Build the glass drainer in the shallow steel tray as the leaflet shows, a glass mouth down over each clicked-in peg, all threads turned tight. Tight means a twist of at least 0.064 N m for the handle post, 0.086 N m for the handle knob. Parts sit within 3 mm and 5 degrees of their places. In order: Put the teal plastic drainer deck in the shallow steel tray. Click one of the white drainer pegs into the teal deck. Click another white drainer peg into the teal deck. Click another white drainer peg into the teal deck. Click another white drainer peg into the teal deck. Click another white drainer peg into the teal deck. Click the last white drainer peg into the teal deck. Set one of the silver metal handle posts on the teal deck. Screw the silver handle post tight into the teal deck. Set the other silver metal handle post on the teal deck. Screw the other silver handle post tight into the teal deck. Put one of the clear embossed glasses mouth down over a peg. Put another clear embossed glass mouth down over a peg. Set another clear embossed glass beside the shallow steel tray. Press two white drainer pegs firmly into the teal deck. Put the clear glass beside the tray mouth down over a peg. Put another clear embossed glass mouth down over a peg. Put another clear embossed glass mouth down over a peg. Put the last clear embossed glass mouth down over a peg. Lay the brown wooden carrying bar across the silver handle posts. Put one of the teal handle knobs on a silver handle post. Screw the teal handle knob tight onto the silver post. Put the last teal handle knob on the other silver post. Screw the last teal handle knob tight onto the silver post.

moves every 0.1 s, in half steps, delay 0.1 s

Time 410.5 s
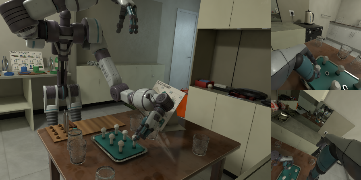C514 R492486484500600500552500415119t521486652i530630654m506630655e382481468 L513617483438579500498499600012t522465653i524422655m509444579e483591600

L500498500
hold
R500500500
hold
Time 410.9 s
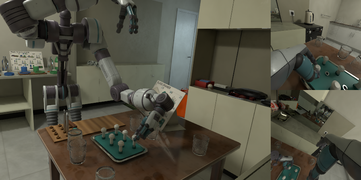C514 R492486484500600500552500415119t521486652i530630654m506630655e382481468 L513617483439579500498499600012t522465653i524422655m509444579e483591600

hold
L500502500
L500506500
L500512500
L498514501
L498516501
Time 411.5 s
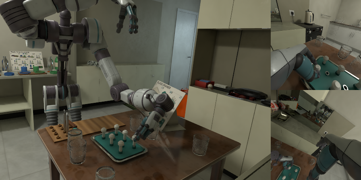C514 R492486484500600500552500415119t521486652i530630654m506630655e382481468 L513618483438579500498499600012t522465653i524422655m509444579e482591600

L500516500
L500520500
L498522501
L496522501
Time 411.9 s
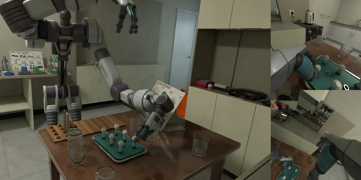C514 R492486484500600500552500415119t521486652i530630654m506630655e382481468 L513620483438579500498499600012t524465653i524422655m509444579e482591600

hold
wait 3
Ri499500500m500494500
Ri496500500m500465495
Ri494500499m501435470
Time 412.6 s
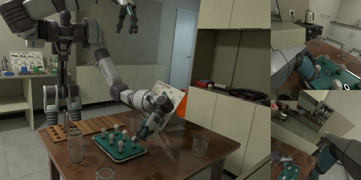C514 R492486484500600500552500415119t521486652i529630654m506626654e382481468 L513620483438579500498499600012t524465653i524422655m509444579e482591600

Ri493500499m502437449
Rm503463447
Rm502488468 Lt500477493i503522492
hold
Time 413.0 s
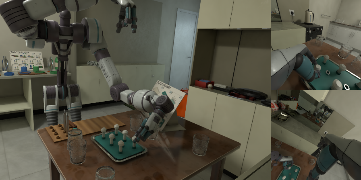C514 R492486484500600500552500415086t521486652i522629653m508556600e382481468 L513620483438579500498499600012t524465653i524422655m509444579e482591600

Rm500499496
hold
L502502499500500500500
hold
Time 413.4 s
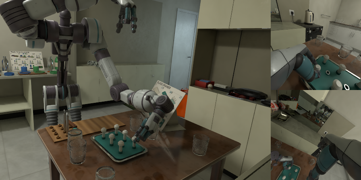C514 R492486484500600500552500415085t521486652i522630653m508555593e382481468 L513619483438579500499499600012t523466653i523422654m509444579e482591600

hold
hold
L500500500
hold
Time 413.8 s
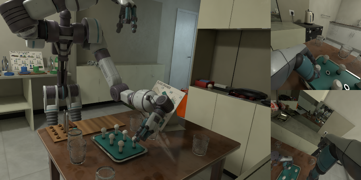C514 R492486484500600500552500415085t521486652i522630653m508555593e382481468 L513619483438579500498499600012t523466653i523422655m509444579e482591600

hold
hold
hold
R489516504500494500500t500503501i500490502e478496491 L499508503t500487497i502513497
R475532509500488500500t500506501i500486502e453488483 L497512503502500499500t500499500i500501500
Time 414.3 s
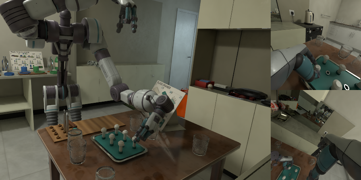C514 R492486484500600500553500415085t521486652i522629653m508555593e380480468 L513619483438579500498499600012t523466653i523422655m509444579e482591600

R456550513500482500500t500509501i500485501e427486475 L496494501t500501500i500499500
R445564519502478499500t500510500i500488500e420508471 L496470501
R438574522502474499500t500510500i500490500e418540472 L499446498t500501500
R433578526502470499500t500511500i500490500 L502436499i500499500m500500501
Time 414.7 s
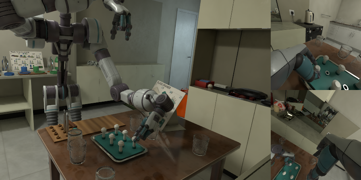C514 R483497487500600499564499423065t522497653i522611654m508555593e364482462 L512615483439579500498498600014t522467653i523421655m509444579e483591600

R431578527503470501500t500511500i500489500 L502442499t499505500i499494500m500499504
R431582527503470501500t500511500i500489500 L500458500t499508500i498490500m500502508
R433582526503470501500t500511500i500489500 L500478500i499491500m500504507
R433580526503470501500t500511500i501489500 L500492500t500503500m500501507
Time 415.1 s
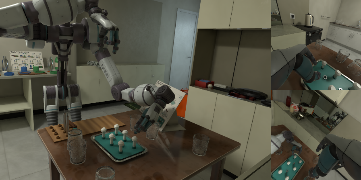C514 R468514493500600499580499440045t522511653i522597654m508555593e347496459 L513604483439579500498499600023t522473653i522413655m509445585e485589599

R432580524503470501500t500511500i501489500e415572500 Lm499500506
R432580524502470499500t500510500i501490500e413568505 Lm499499505
R433582526502470499500t500510500i500496500e410556509
R433580526503470501500t500510500i500497500e407548514
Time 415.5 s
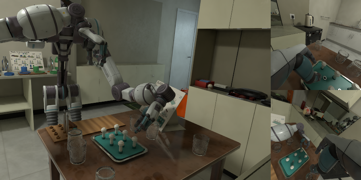C514 R454531499500600499591499459025t522523653i523584655m508554593e328509460 L513604483439579500498498600026t522474653i522410655m508446592e485589599

R433580526503470501500t500499500i500499500e407544518
R433580526501470502500t500505499i501491499m500500498e405538521
R431582527501470502500t500501500i500499500m500500501e407536524
R433578526502470499500t500504500m500500501e406530529
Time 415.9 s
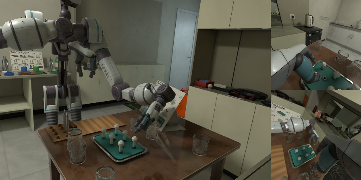C514 R440548505500600499598500480017t522529653i523579654m508554592e308517465 L512604483439579500498498600026t522474653i522409655m508446592e485589599

R433580526502472499500t500503501m500500501e410524532
R433582526503472501500t500507499i501493499m500500499
R433580526503470501500t501517495i502482495m500499496
R435580525502470499500t500503499i500499500m501500500
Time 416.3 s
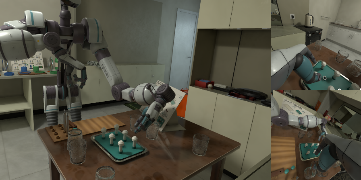C514 R425565511500600499600500502011t522535653i524578654m508554592e290522472 L512604483439579500498498600026t522474653i522409655m508446592e485589599

R434578523500470500500t500496502i499509502m500500501
R437576525501472502500t499491503
R446568521503476501500
R459558517503482501500
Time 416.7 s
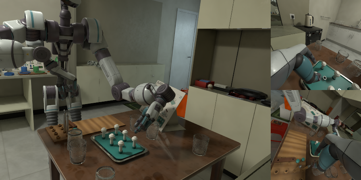C514 R411582516500600499597500523013t521535653i523582655m509554593e276523479 L512604483439579500498498600026t522474653i522409655m508446592e485589599

R477548508500490500500e482502510
R491542503e493504505
R498524501e499506503
R500508500
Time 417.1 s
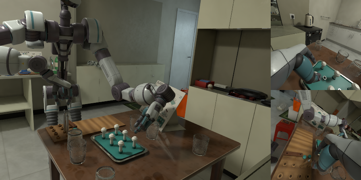C514 R407592518500600499596500530014t521534653i523582655m508554593e273524481 L512604483439579500498498600026t522474653i522409655m508446592e485589599

hold
hold
R503520508
R505542513503500501500
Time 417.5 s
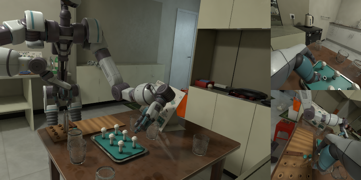C514 R407594519500600500596500530014t521534653i523582655m508554593e274525481 L512604483439579500498498600026t522474653i522409655m508446592e485589599

R504550511
R504546505
R501542502
R501536502
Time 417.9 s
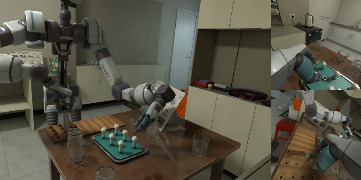C514 R408604520499600501595500530014t521534653i523582655m508554593e276531482 L513604483439579500498498600026t522474653i522409655m508446592e485589599

R500522500
hold
hold
Rt500503500i500498500
Rt500506500i500495500
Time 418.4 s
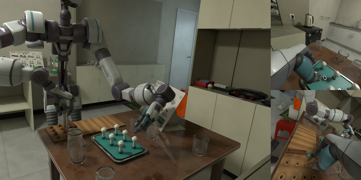C514 R408607520499600501596500530014t521534653i523582655m508554593e276532483 L513604483439579500498498600026t522474653i522409655m508446592e485589599

Ri500494500
Rt500505500i501494500
Rt500505500i501494500
Rt500505500i501494500
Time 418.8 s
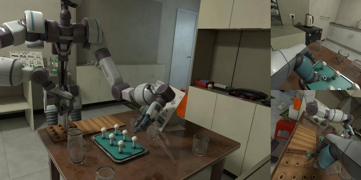C514 R408607520499600501596500530004t522540653i524576655m508554593e276532483 L512604483439579500498498600026t522474653i522409655m508446592e485589599

Rt500505500
Rt500503499i500497499
Rt501506497i501493497m500500497
Rt501509496i502490496m500499496
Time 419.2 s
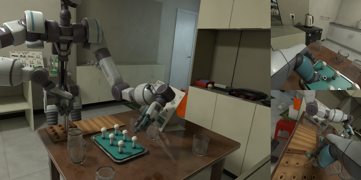C514 R408607520500600501596500530000t522543654i524573655m508554593e276532483 L512604483439579500498498600026t522474653i522409655m508446592e485589599

hold
Rt500510497m500500496
Rm500500496
Rm500500496
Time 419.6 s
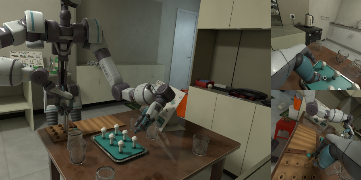C514 R408607520500600501596500530000t522544652i525571654m508554587e276532483 L512604483439579500498498600026t522474653i522409655m508446592e485589599

Rm500500496
Li500499500
Rt501509498m500500496 Lt519493501i500486500m500500507
Lt550468491i500458494m498486539
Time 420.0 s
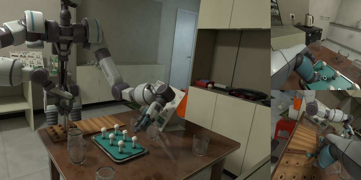C514 R408607520500600501596500530000t522544652i525572654m509554583e276532483 L512604483439579500498498600026t522474653i522409655m508446592e485589599

Ri501491497m500501497 Lt563443472i505433480m497433562
Lt545425452i514433467m498380534
Lt502424444i511459475m500381492
Lt486451462i510483486
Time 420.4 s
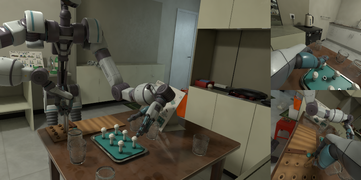C514 R408607520500600501596500530000t522544653i525572654m509555580e276532483 L512604483439579500498498600043t593408618i531335631m505355654e485589599

Lt485479485i505493493m501484488
Lt492498502i504501501m500511509
Lt494509513i503515513m500568527
Lt487518519i503525520m501619495
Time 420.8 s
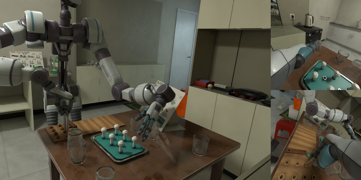C514 R408607520499600501596500530000t522544653i525572654m509555579e276532483 L512604483439579500498498600029t575375595i538326624m506324638e485589599

Lt477524519i502528520m502615444
Lt476520512i501519512m501564426
Lt482512505
Lt492504499i500509504
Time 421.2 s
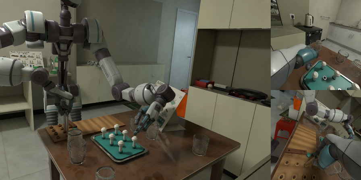C514 R408607520500600501596500530000t522544653i525572654m509555579e276532483 L512604483439579500498498600000t549399616i541356646m508450589e485589599

Lt498503501m500500495
L499500503t500503501
L485502518500500494500t500503502
L471506538501498485500
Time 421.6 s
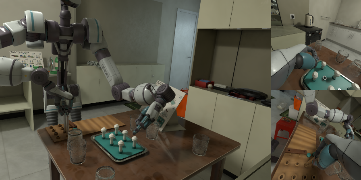C514 R408607520499600501596500530000t522544653i525572654m509555579e276532483 L512604484439579500498498600000t545403617i541364649m508450580e484590601

L455510558503496478500
L444510575503496473500
L435512585503498471500e453540600
L433514585502498470500
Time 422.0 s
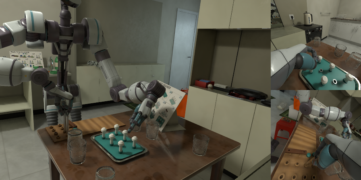C514 R408607520500600501596500530000t522544653i525572654m509555579e276532483 L503607497454589500495498600000t545404617i541364649m508450580e477599620

L433516585502496470500
L433516585505498471500
L433516585505498471500e449516601
L433518585504498469500
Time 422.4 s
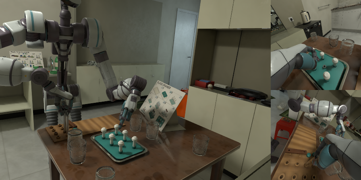C514 R408607520500600501596500530000t522544653i525572654m509555579e276532483 L489610516476597499491499600000t545404617i541364649m508450580e466604643

L433526581503496467500
L439534575503496467500
L456554556503498480500
L474570535
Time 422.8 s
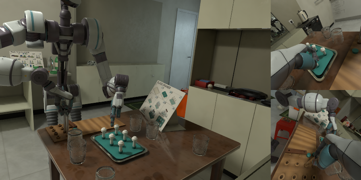C514 R408607520500600501596500530000t522544653i525572654m509555579e276532483 L477617533499600500488500599000t545405617i541364649m508450580e454604665

L488568515
L498550505e478500516
L500526500
hold
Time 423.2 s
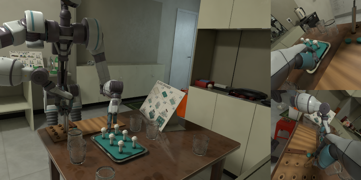C514 R408607520499600501596500530000t522544653i525572654m509555579e276532483 L475629536500600501487499599000t545405617i541364649m508450580e449604669

L500500500
hold
L500502500
L494508500
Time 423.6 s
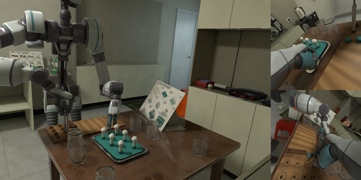C514 R408607520499600501596500530000t522544653i525572654m509555579e276532483 L475630536500600500488499599000t545405617i541364649m508450580e449603669

L485514501
L488516502
L496514501
hold
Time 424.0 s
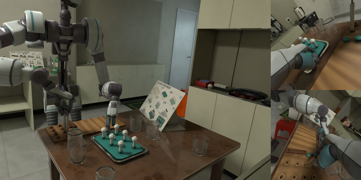C514 R408607520500600501596500530000t522544653i525572654m509555579e276532483 L473632536500600499487500599000t545405617i540363649m508450580e447603671

L500510500i500501501
hold
Li500502501
R499496498
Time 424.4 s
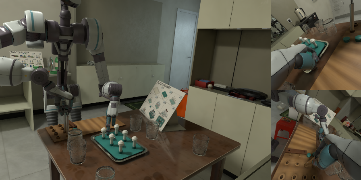C514 R408607521499600501596500530000t522544653i525572654m509555579e276532483 L473632536499600498487502599000t545405617i540363650m508450580e447603671

R499476498 L500512500
R504452501 L500514500
R518430504 L500516500i500502501
R538424510500500500500 L500516500i500503501
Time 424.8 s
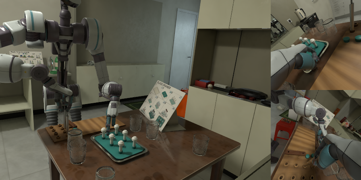C514 R409597521500600500596500529000t522544653i525572654m509555579e276529481 L473632536500600497487503599000t545405617i540363649m508450580e446603672

R564434513499500498500e570504465 L500516500
R585452519e596518460 L500518500
R597464521501498497500e610526463
R598468520 L502518499i500504501
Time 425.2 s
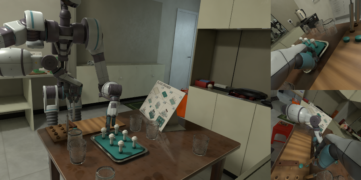C514 R425586525501600501595499530000t522544653i525572654m509555579e295532473 L473632536500600496487504599000t545405617i540363649m508450580e446603673

R598468512499500498500 L500518500
R599466503499500496500 L500518500
R597466491501500496500 Li500505502
R595466479501500496500
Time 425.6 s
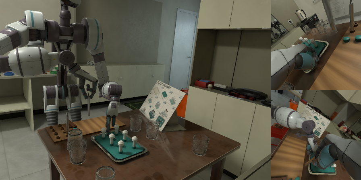C514 R446579526502600501595497530000t522544653i525572654m509555579e318536468 L473633536499600495487504599000t545405617i540363649m508450580e446603673

R591466464e578484485 L500518500i500506503
R587468452499500496500e567478487
R581468442 L500520500
R577474437501500496500
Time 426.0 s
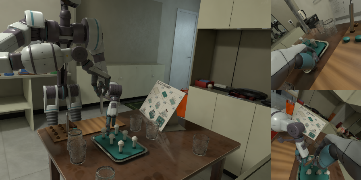C514 R465572517504600500595496530000t522544653i525572654m509555579e334532466 L473633536499600495487505599000t545405617i540363649m508450580e446603673

R576490433
R573514436501500496500
R555550451
R532582470e513532512 Li500506502
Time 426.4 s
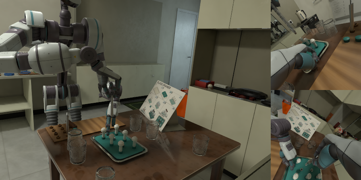C514 R480575504506600501595494531000t522544653i525572654m509555579e343533466 L473633536499600495487505599000t545405617i540363649m508450580e445603673

R514592485e501536515
R504586492e493538515
R499568498e492532513
R498548501e493522509
